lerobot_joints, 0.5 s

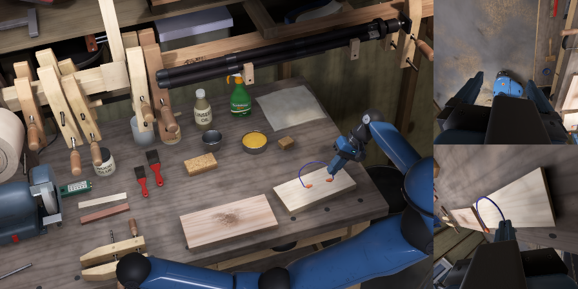R joints 34 0 101 34 -92 23, 465 -325 89, 41 39 -82, -67 -49 -56, 3. L joints 29 49 65 0 -114 0, 608 504 273, 0 0 -100, 48 -88 0, 94. Torso joints 830. Camera 21 1010 1536, 41 -61 -68, -87 -49 -8
{"right_j1.pos": 33.8, "right_j2.pos": -0.2, "right_j3.pos": 100.8, "right_j4.pos": 33.6, "right_j5.pos": -92.0, "right_j6.pos": 22.6, "right_grip.pos": 3, "left_j1.pos": 28.6, "left_j2.pos": 48.8, "left_j3.pos": 64.8, "left_j4.pos": 0.0, "left_j5.pos": -113.8, "left_j6.pos": -0.3, "left_grip.pos": 100, "t1.pos": 830.2}

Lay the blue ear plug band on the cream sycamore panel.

{"right_j1.pos": 34.0, "right_j2.pos": -0.3, "right_j3.pos": 99.9, "right_j4.pos": 33.7, "right_j5.pos": -91.3, "right_j6.pos": 21.9, "right_grip.pos": 0, "left_j1.pos": 28.6, "left_j2.pos": 48.8, "left_j3.pos": 64.8, "left_j4.pos": -0.1, "left_j5.pos": -113.8, "left_j6.pos": -0.3, "left_grip.pos": 100, "t1.pos": 830.2}
